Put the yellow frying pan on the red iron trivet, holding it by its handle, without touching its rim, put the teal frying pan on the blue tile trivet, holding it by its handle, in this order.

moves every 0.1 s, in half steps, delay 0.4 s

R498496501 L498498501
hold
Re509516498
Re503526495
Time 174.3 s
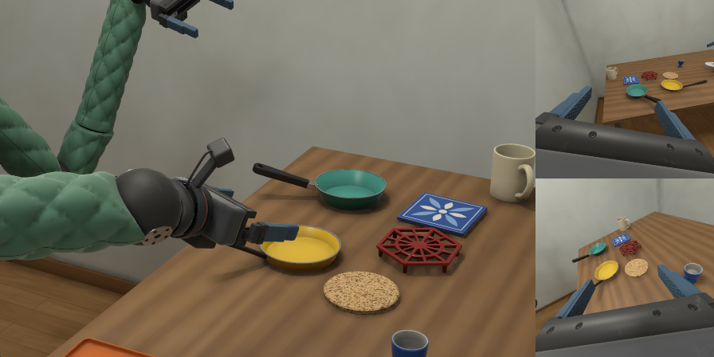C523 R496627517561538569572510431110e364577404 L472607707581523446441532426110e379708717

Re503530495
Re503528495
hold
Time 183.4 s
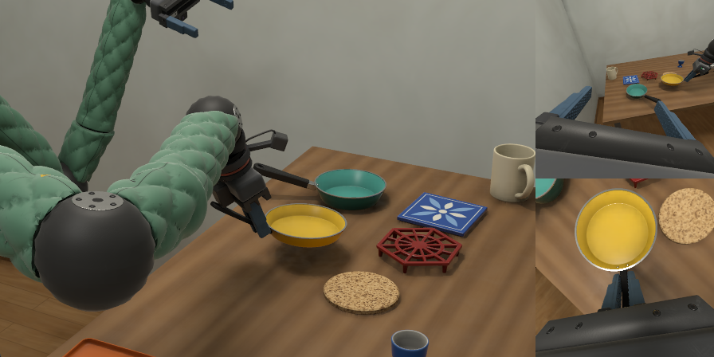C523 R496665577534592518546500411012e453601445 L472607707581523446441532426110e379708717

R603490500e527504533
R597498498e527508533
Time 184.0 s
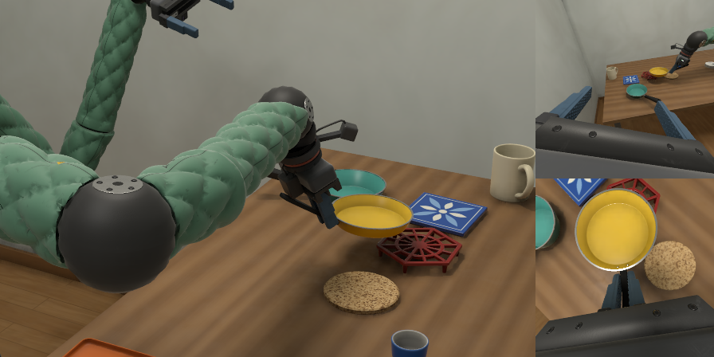C523 R527661577535592518545501411012e458599450 L472607707581524446441532426110e379707717

R520528501 Le505500495
R506526499e509522514
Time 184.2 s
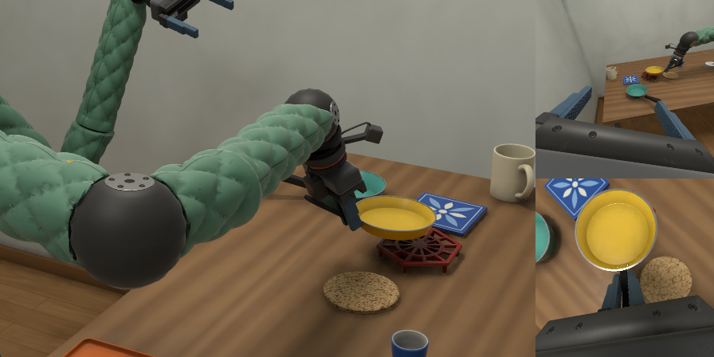C523 R536662576536592518545500411012e460600453 L472607707581524446441532426110e379707717

R500512502e507516512
R496512499
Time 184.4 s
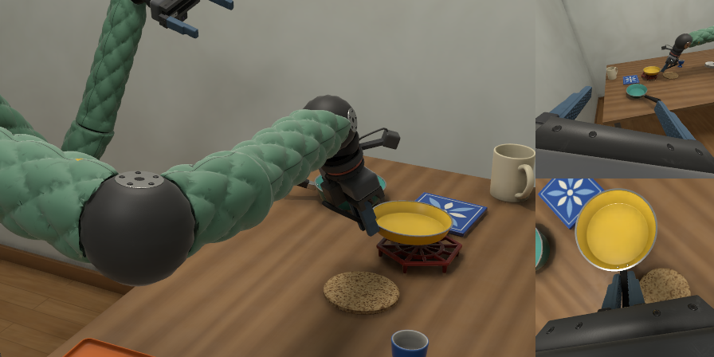C523 R542665576536591518545500411012e462601455 L472607707581524446441532426110e379708717

R498500500
hold
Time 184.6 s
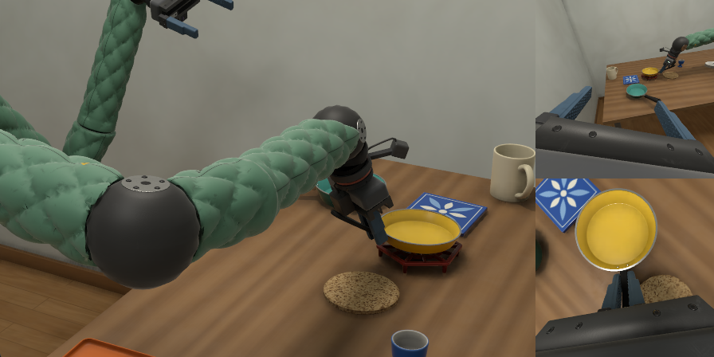C523 R545669576536591518545500411012e463602457 L472607707581524446441532426110e380708718

hold
hold
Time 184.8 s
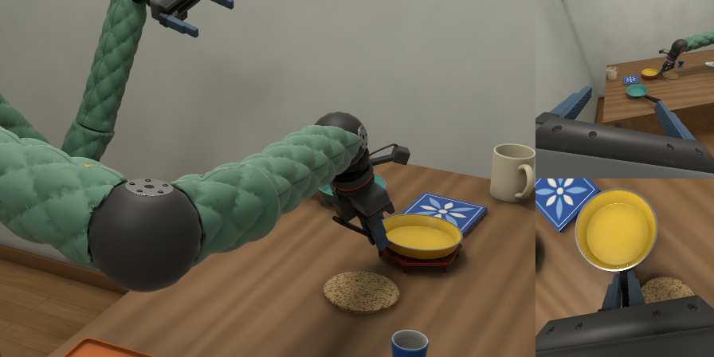C523 R545671576536591519545500411012e463603457 L472607707581523446441532426110e379707717

R498500501497500503540
R498500501497500503540
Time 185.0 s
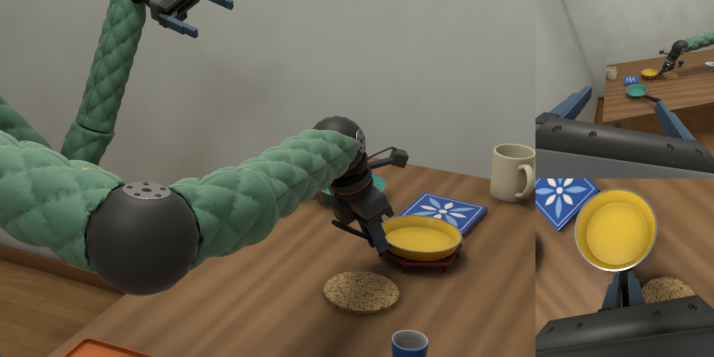C523 R545671576538591519546500411012e462604456 L471607707581523446441532426110e379708717

R498500501500500502540
R498498501500500500540
R498496500500500500520
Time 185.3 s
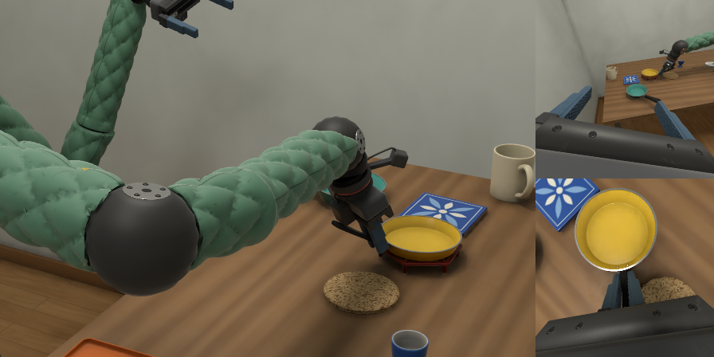C523 R545672576538591519545500411012e462604456 L472607707581523446441532426110e379708717

hold
R498494500
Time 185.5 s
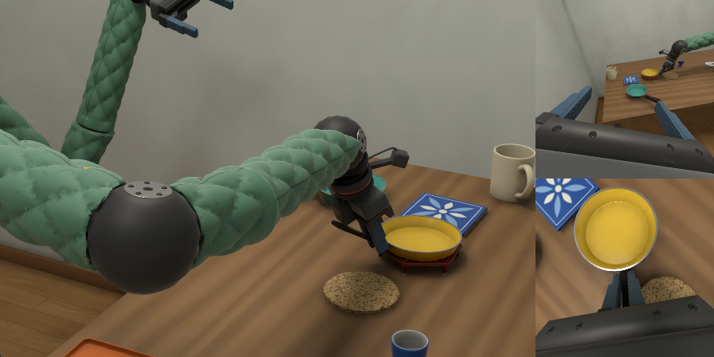C523 R545672576537591519545500411014e463604457 L471607707581523446441532426110e379708717

R496484501
R492468500
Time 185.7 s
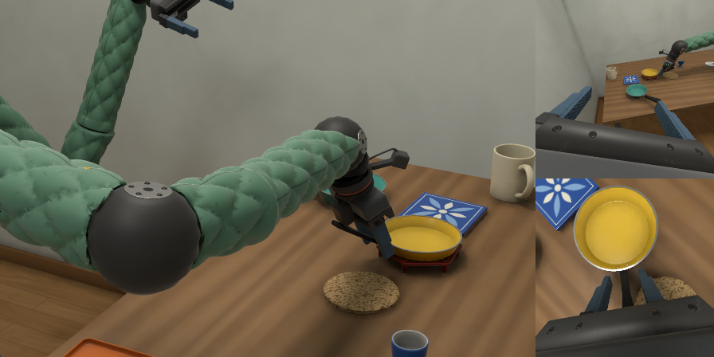C523 R545672576536591519545500411046e463604457 L472607707581523446441532426110e379708717

R487440501
R480416508500502500500
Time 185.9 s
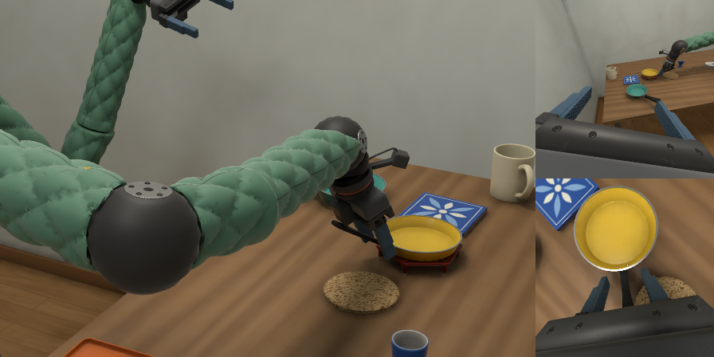C523 R545672576536591519546500411056e463604457 L472607707581523446441532426110e379708717

R468406531500508498500e515468516
R460418556501512496500e528466539
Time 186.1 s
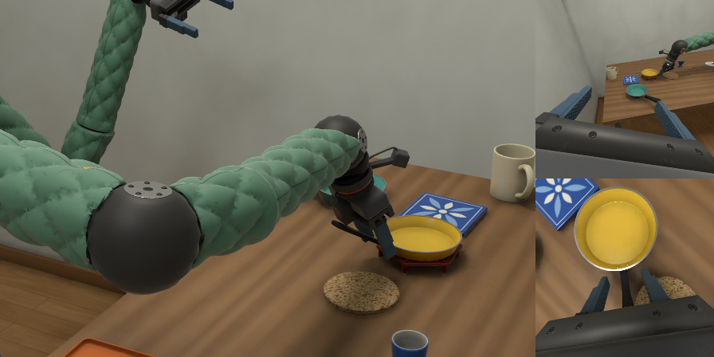C523 R545671576536591519546500411056e463604457 L472607707581523446441532426110e379708717

R454436582499516494500
R453458594499520494500
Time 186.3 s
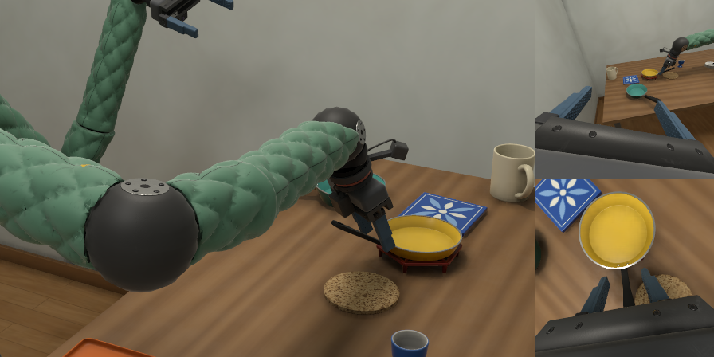C523 R544668576536591519545500411056e462602456 L472607707581523446441532426110e379708717

R454476600501522494500
R455486604501522494500e554496593
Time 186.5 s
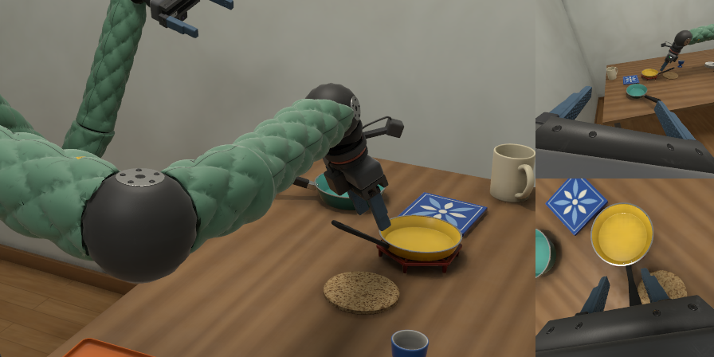C523 R541657578537591518543500410056e462599456 L471607707581523446441532426110e379707717

R457496605502522492500e554496603
R457500605502524492500e552496611
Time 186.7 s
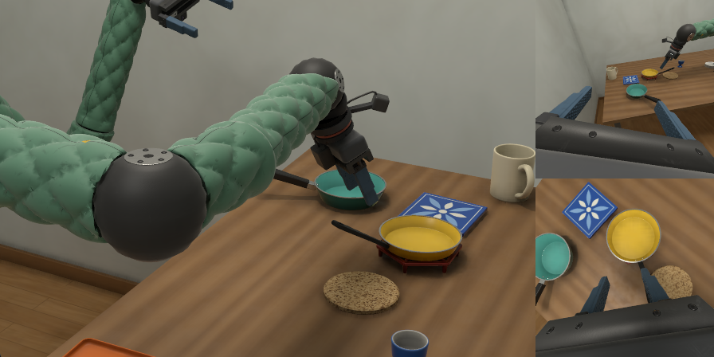C523 R538651584539590517540500408056e466595461 L471607707581523446441532426110e379708717

R458506601502524492500
R459510603501522494500
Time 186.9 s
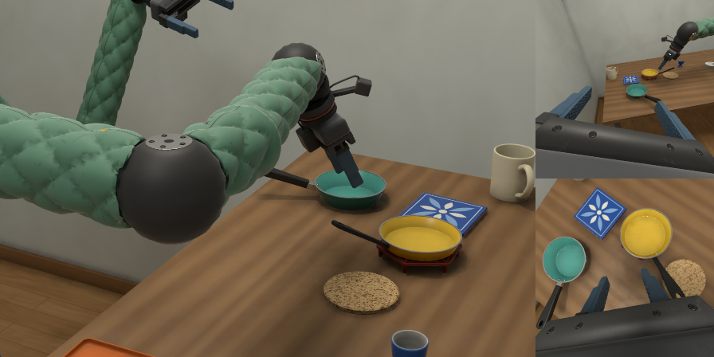C523 R533648594543589514533499406056e471594469 L472607708581523446441532426110e379708717

R462518602501520494500
R462524600501520494500e533516621
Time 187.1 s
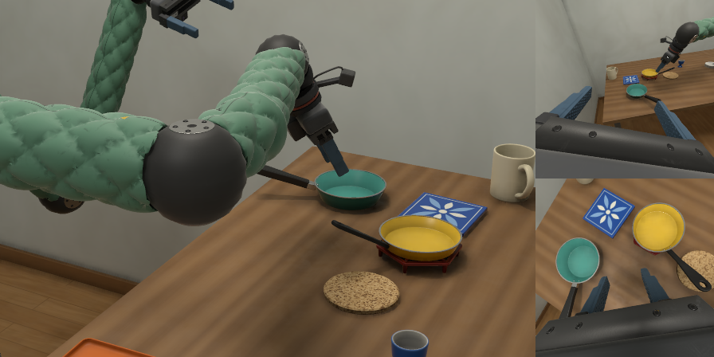C523 R528647608546588510523499403056e476593479 L472607707581523446441532426110e379707717

R467530589501516494500
R477532573501512494500
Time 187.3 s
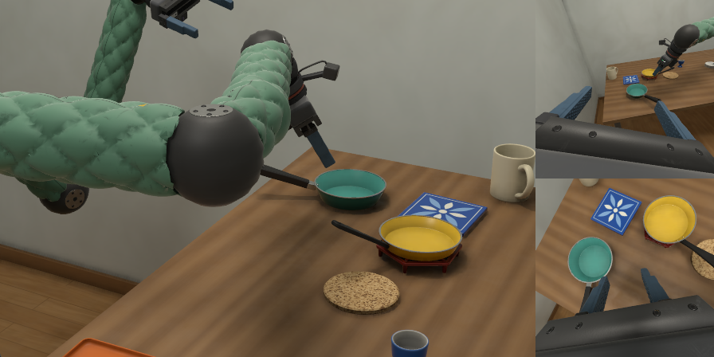C523 R525647615549587507516499401056e481593490 L472607708581523446441532426110e380708717

R486530542501508496500
R493524519
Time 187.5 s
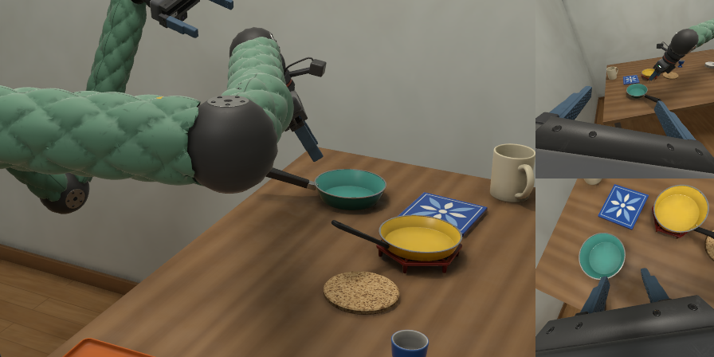C523 R520650629551586503507499400056e485594501 L471607708581523446441532426110e380708717

R499512504500502500500
hold
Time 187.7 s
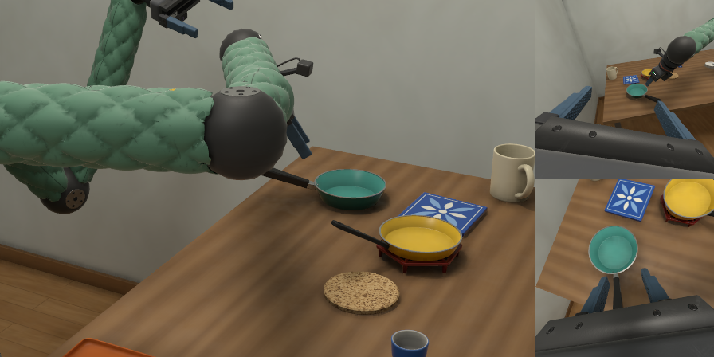C523 R516653639553585500500500400056e487595513 L472607708581523446441532426110e380708717

hold
hold
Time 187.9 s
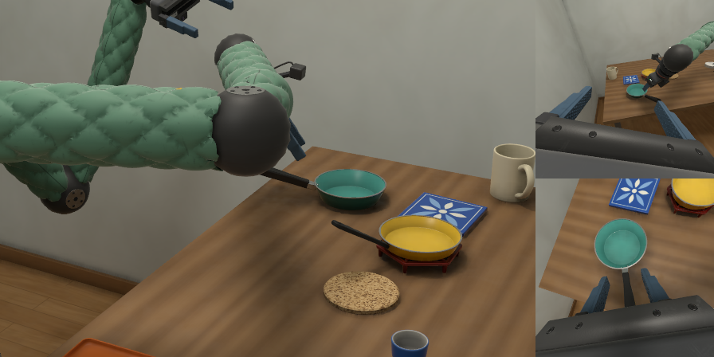C523 R515656644554584499498500400056e488598520 L471607708581523446441532426110e380708717

hold
hold
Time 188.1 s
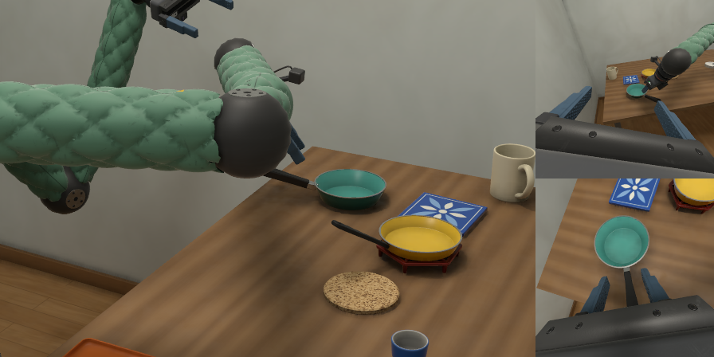C523 R515659645554584498496500400056e489599521 L471607708581523446441532426110e380708717

R499498494
hold
hold
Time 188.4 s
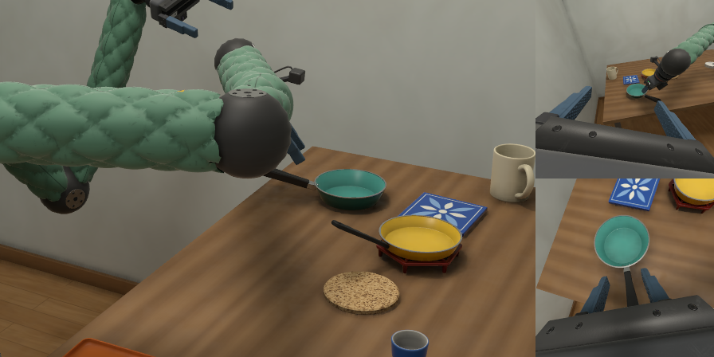C523 R515659645554584498496499400056e489599521 L471607708581523446441532426110e380708717

R497496497
hold
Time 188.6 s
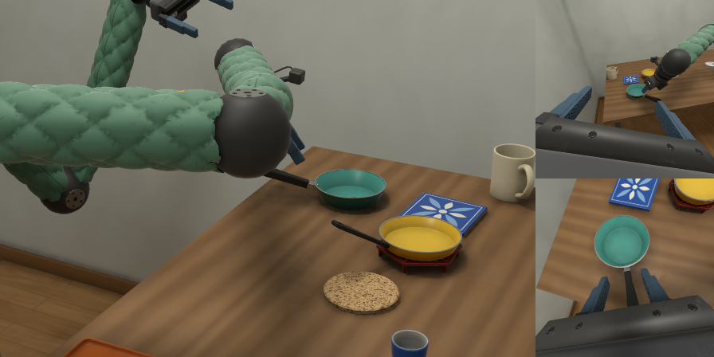C523 R515659645554584498496500400056e489599521 L471607708581523446441532426110e380708717

hold
R501506496
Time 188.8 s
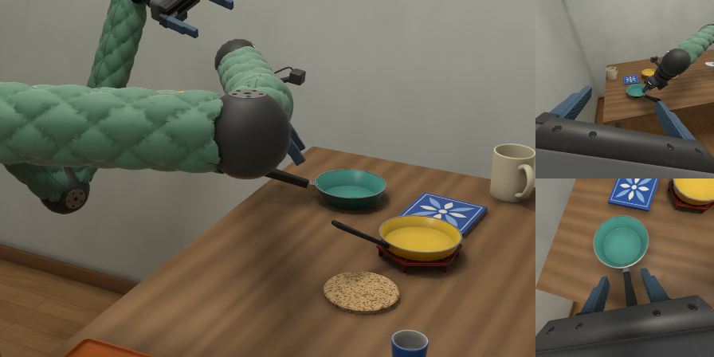C523 R515659645554584498496500400056e489599521 L471607708581523446441532426110e380708717

R503520497
R509540498
R513558499
R515560497
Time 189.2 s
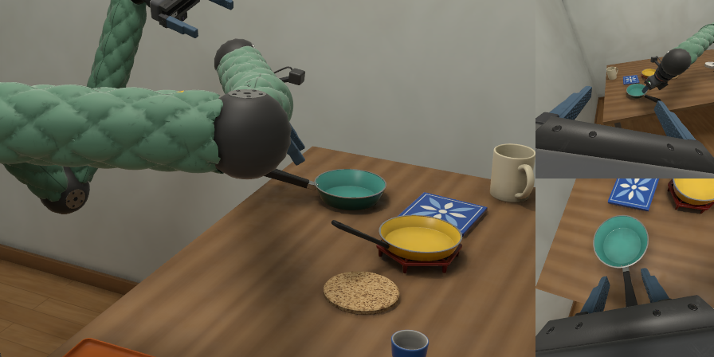C523 R515659645554584498496500400056e489599521 L471607708581523446441532426110e380708717

R511552496e499532506
R507534497e499522504
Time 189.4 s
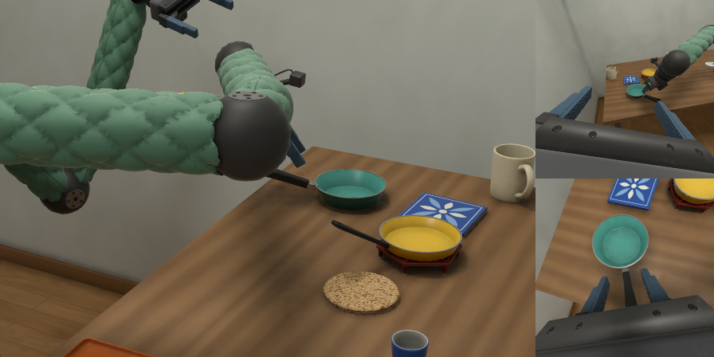C523 R515661645554584498496500400056e489600520 L471607708581523446441532426110e380708717

R503522497e500512508
R500512498e500514508
